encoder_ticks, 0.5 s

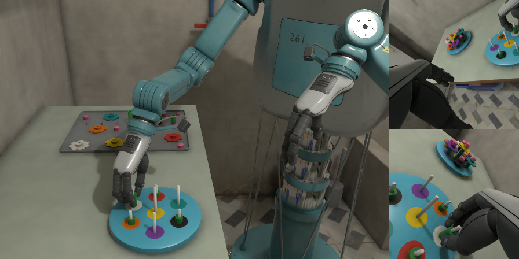R joints 39 15 -34 74 22 -59 12, 590 -144 829, 0 0 -100, 96 28 0, 14, tips 15 32 124, 23 61 125, 7 61 125. L joints 37 29 -47 139 17 -113 58, 388 132 990, 0 0 -100, -100 0 0, 96, tips 15 12 123, 21 -106 124, 4 -106 125. Torso joints 353. Base. Camera 931 357 1290, -65 -61 -44, -69 72 2
2494,2217,1657,2885,2298,1374,2190,14,15,32,124,23,61,125,7,61,125,2473,2382,1517,3629,2243,767,2712,96,15,12,123,21,-106,124,4,-106,125,353,0,0,2048

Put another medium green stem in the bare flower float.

2498,2221,1660,2905,2300,1354,2193,25,15,27,124,23,67,125,7,67,126,2473,2382,1517,3629,2243,766,2712,96,15,12,123,21,-106,124,4,-106,125,353,0,0,2048
